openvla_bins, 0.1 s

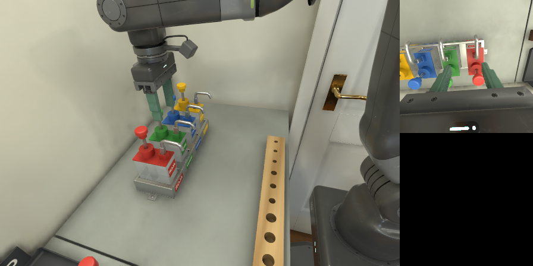R -88 -60 508, 8 79 60, -31 60 -74, 58. Base. Camera 516, -7 -79 -61

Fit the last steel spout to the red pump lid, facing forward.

136 114 130 128 128 129 227 128 128 128
